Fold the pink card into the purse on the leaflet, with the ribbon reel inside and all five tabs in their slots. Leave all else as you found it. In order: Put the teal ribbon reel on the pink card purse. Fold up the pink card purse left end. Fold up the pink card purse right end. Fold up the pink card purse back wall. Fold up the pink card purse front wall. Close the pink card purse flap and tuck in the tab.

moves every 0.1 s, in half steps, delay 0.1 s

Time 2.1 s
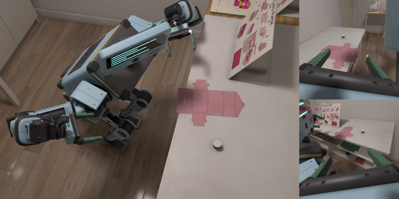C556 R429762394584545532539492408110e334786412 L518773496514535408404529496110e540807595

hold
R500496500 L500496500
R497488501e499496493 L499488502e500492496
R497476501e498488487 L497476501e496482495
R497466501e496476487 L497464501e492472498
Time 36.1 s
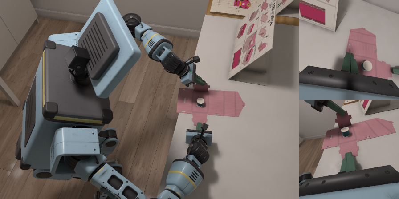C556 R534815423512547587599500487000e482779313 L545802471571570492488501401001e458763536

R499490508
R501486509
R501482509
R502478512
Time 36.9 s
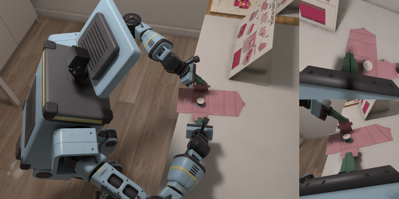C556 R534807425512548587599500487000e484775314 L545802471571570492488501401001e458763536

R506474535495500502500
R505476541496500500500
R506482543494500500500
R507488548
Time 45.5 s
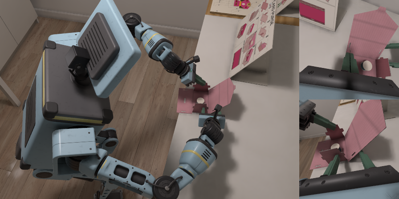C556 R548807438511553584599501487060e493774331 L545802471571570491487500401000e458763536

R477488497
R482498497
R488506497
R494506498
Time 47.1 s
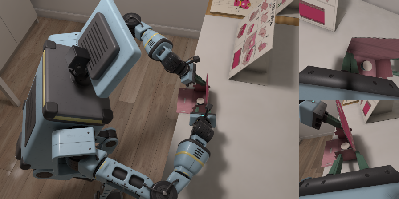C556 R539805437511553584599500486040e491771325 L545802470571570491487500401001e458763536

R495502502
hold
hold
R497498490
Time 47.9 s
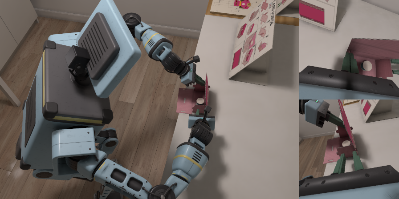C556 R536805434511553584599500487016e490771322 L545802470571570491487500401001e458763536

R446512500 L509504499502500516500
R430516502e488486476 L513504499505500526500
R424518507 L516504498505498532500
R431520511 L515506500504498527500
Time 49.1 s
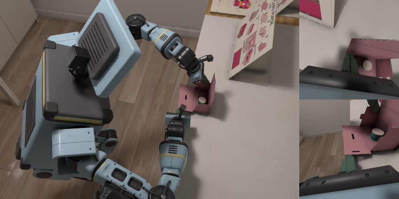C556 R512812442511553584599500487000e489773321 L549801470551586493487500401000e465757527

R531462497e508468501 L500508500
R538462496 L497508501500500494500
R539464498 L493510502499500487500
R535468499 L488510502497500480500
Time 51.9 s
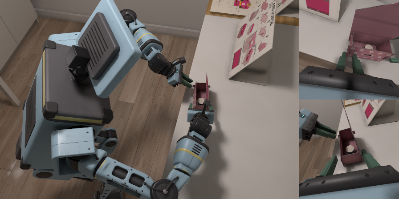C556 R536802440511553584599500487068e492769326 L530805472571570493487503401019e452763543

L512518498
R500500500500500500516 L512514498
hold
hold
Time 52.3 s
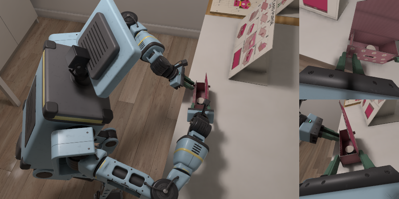C556 R536802440511553584599500487066e492769326 L532809472571570493487503401019e452765542

hold
R502496501 L500500500500500500480
R504478500507500498500
R506460502512500498500e497492490
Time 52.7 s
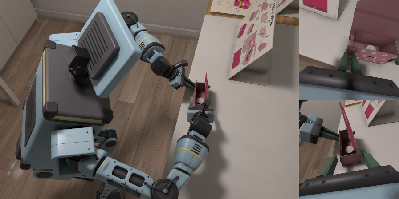C556 R536801441511552584599500487074e492769326 L532809472571570493487503401004e453765541

R505452504513500499500
R504450506514500497460
R503462508513500494460
R505470509512500492460
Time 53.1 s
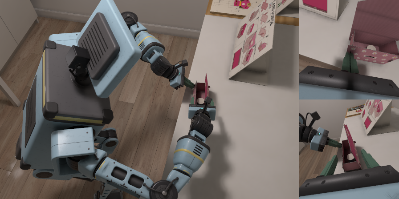C556 R537791441512543589599500487065e492768325 L532809472571570493487503401001e453765541

R506466513513498490468
R504460517513498488500
R505456519514500486500
R505454519516500487500
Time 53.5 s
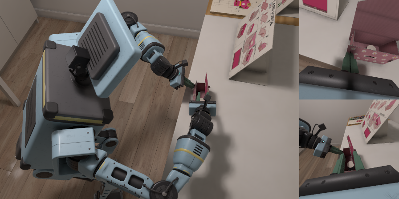C556 R538783444514533593599493487026e492769326 L532809472571570493487503401000e453765541

R505462515513498488500
R506472513511498489500
R505478515509500493500
R503484520506500496500
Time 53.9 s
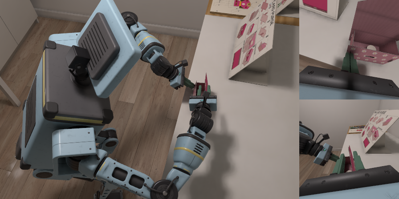C556 R540775448516523596598486487026e492771328 L532809472571570493487503401000e453765541

R505490530
R507496537
R505502532
R503502520
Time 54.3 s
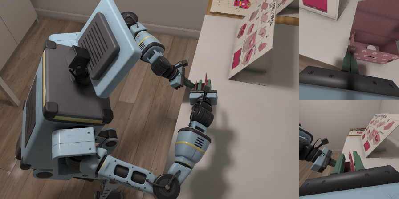C556 R540773455516521596598485487026e495771333 L532809472571570493487503401000e453765541

hold
hold
R500500500
hold
R500500500500500500474
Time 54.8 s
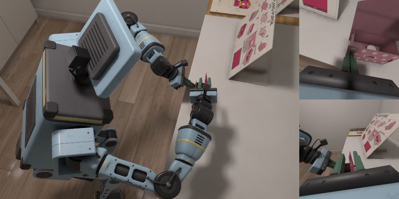C556 R541773456516521596598485487026e495771335 L532809472571570493487503401000e453765541

hold
hold
R500500500500498500500
R500500500501498498500
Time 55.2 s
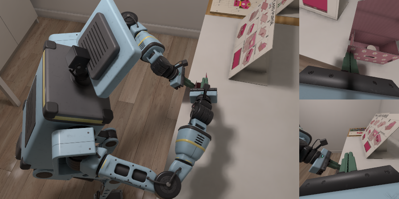C556 R541773456516521596598485487001e495771335 L532809472571570493487503401000e453765541

R500500500499500487500
R497500501497500471500
R496502500493500452500
R496502500492500439500e498486488
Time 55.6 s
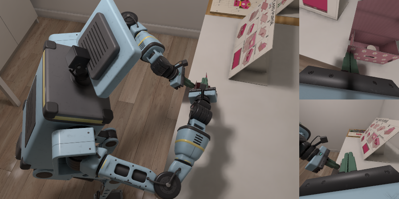C556 R540773456519520596594469488001e495772335 L532809472571570493487503401001e453765541

R496502500490500432500
R496502500488500427500
R496504500488498422500e493526495
R497506501487498418500
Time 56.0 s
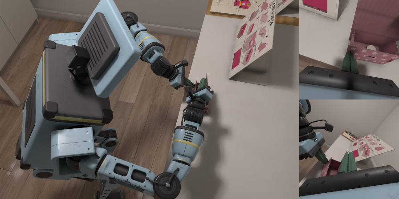C556 R539774456528514595565424492001e495769332 L532808472571570493487503401001e453765541

R500508500486500415500
R500506500486500415500
R502508501489500420500
R503508499488500427500
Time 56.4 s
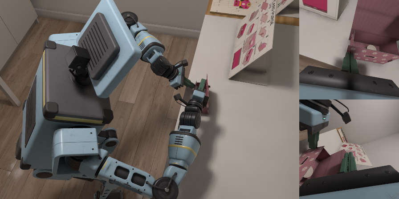C556 R539776456533501594506400499001e492779333 L532808472571570493487503401001e453765541

R503508499490500438500
R503504499493500452500
R502504501495500470500
hold
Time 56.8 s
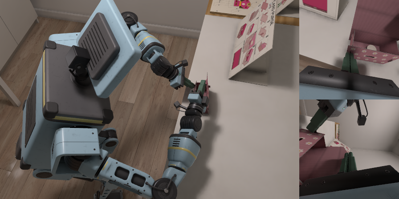C556 R540777456532492594464407504001e491784333 L532809472571570493487503401001e453765541

R498498499500500511500
R496498500505500532500
R494496500508500550500
R494496500510500566523
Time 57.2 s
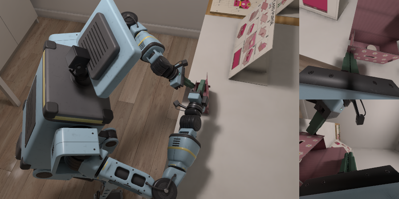C556 R539777457533495594477403503001e491784333 L532809472571570493487503401001e453765542

R496494500511500575500
R497494501511500575500
R497494501509500564500e504490501
R496494500508500550500
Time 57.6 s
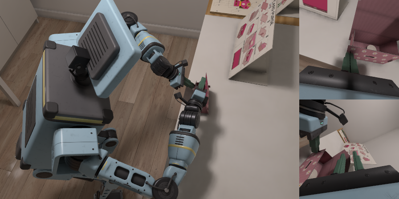C556 R538775457532507595531405496023e492780333 L532809472571570493487503401001e453765542

R493490502505500536500
R488486502503500525500
R488482502503500519500
R491484501502500516540
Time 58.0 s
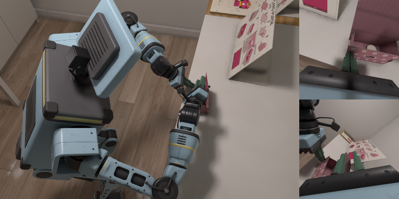C556 R536773457529512595555416493023e492780333 L532809472571570493487503401001e453765541

R497486501502502516540
R504488500499504519540
R512488498499504523540
R516482498499506530532
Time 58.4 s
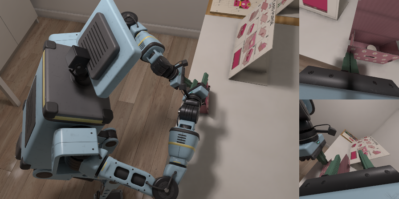C556 R536770457529516594566425492063e493779334 L532809472571570493487503401001e453765541

R519482497498506532500e512472509
R521480495497506529500
R524484494495506528500
R526490495495506528500
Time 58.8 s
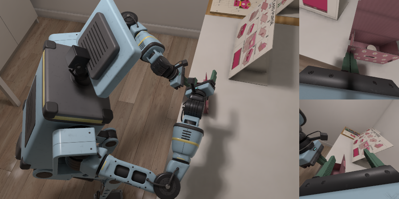C556 R541766456529524593581442490088e495774336 L532809472571570493487503401001e453765541

R532496495494506526500
R538502496491506522500
R543504495489506523500
R545504494488508525500
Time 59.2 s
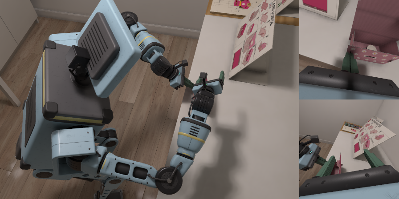C556 R548765455527535590590458490088e497770340 L532809472571570493487503401001e453765541

R542504493490508526500
R534506496490506524500
R525514497490504526500
R518526498487504532500
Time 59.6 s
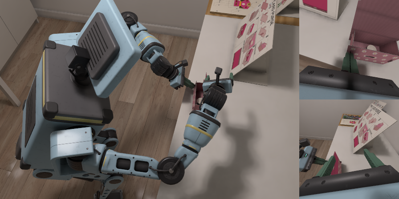C556 R556767454523547585596475488088e500764347 L532809472571570493487503401001e453765541

R511532500487502533500
R502534501489502532500
R500530500491502529500
R498526499490502524500
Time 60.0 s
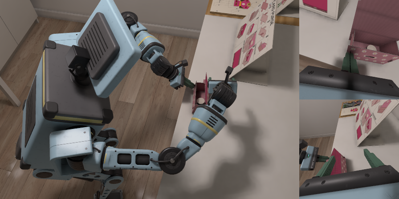C556 R558774454510559580599499488088e501761355 L532809472571570493487503401001e453765541

R497518501493500519500
R499512502496500511500
R500506500498500506500
hold
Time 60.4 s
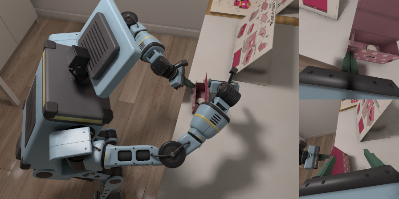C556 R558777455503564577599510488088e501760361 L532809472571570493487503401001e453765541

hold
R486506503
R470512505
R455520506
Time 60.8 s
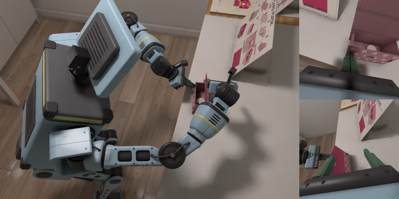C556 R556778455503564577599510488088e501761360 L532809472571570493487503401001e453765541

R445524508
R442534510
R445544508
R455552506
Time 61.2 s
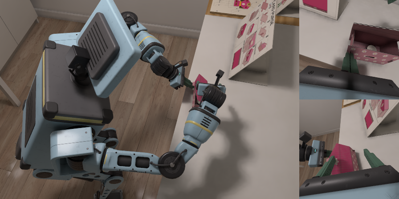C556 R544785456503564577599510487088e500766352 L532809472571570493487503401001e452765542

R465554506
R477552504
R487548501
R496542499
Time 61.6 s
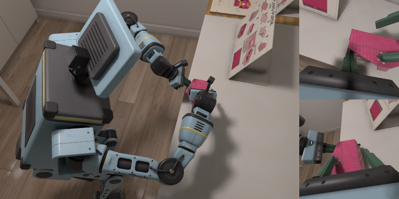C556 R537796457503564577599511488088e498772348 L532809472571570493487503401001e452765542

R503536499
R509528499
R510524497500500500492
R504516500
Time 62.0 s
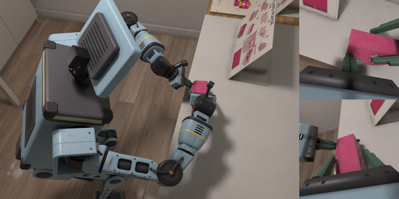C556 R538803457502564577599511488086e497776348 L532809472571570493487503401001e453765541

R500508500
hold
hold
R500500500498500499489
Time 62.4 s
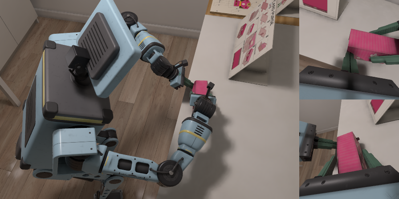C556 R538804457502563577599511488080e497777349 L532809472571570493487503401001e453765541

hold
R500500500500500500500
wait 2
R500498500500500504500
R500496500503500510500
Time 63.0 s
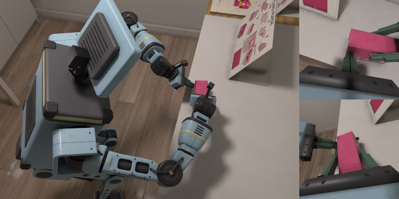C556 R538804457503564577599511488070e497777348 L532809472571570493488503401001e453765541

R502496501503500514500
R502496501502500518500
R502494501502500516500
R502496501501500513500
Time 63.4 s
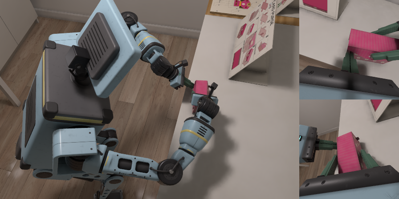C556 R538803457496563578597521488070e497777350 L532809472571570493488503401001e453765541

R502498501502500507500
R500498500501500503500
L500500500
hold
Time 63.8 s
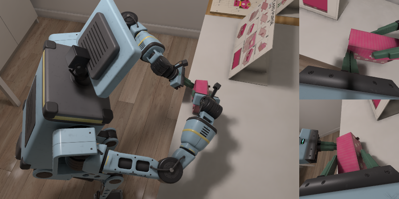C556 R538803457492562578596527488070e497778352 L532809472571570493488503401001e453765541

hold
R500500500500500504500
R500498500502500507497
hold
hold
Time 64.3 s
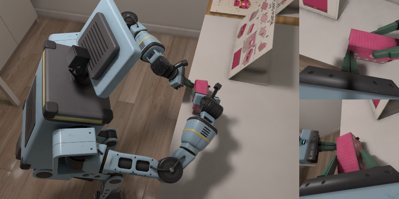C556 R539803457491562578595529488069e497778352 L532809472571570493487503401001e453765541

R499502502499500497500
R499502502498500493500
R498502499499500491500
R498502499499500491497
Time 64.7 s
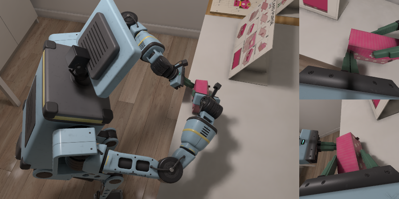C556 R539803457492562578595527488069e497777352 L532809472571570493488503401001e452765542

R500504500499500491500
R500504500498498488500
R500504500498500488500e501494492
R500504500499500491500
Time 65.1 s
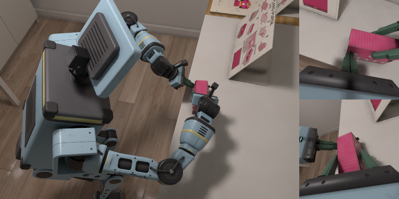C556 R538803457498563577597519488068e497777350 L532809472571570493487503401001e453765541

R500506500499500491500
R500508500497500490500
hold
hold
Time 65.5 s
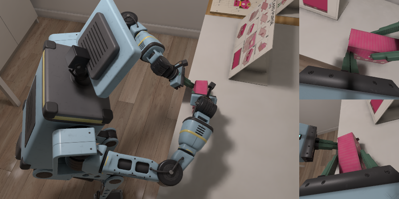C556 R538803457502563577598513487068e497777349 L532809472571570493488503401001e453765541

R503506499499500504500
R503504499501500509500
R502502501502500512500
R502502501500500511500
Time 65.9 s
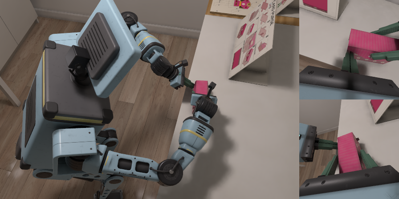C556 R538803457500563577598516488068e497777349 L532809472571570493487503401001e453765541

R500502500
hold
hold
R500504500500500500495
R500504500501500498500
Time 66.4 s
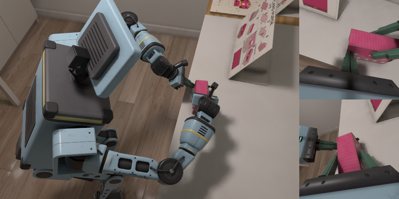C556 R538803457497563578597520488067e497777350 L532809472571570493487503401001e453765541

R500504500500500496495
R500504500498500495500
R502506501498500495500
R502506501498500495500
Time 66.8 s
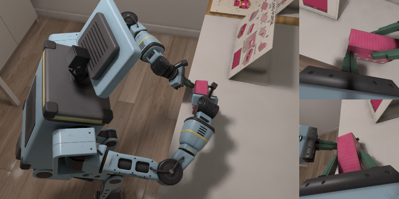C556 R538803457498563578598518488067e497777350 L532809472571570493487503401001e453765541

hold
hold
hold
R500502500500502500510
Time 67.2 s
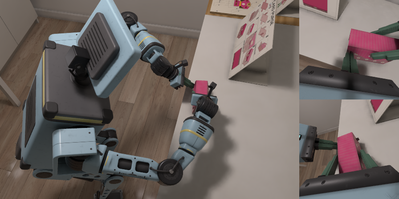C556 R538803457499563577598516488067e497777349 L532809472571570493488503401001e453765541

R498500499
R497498501500500504500
R500496500501500509500
R502496501502500512500
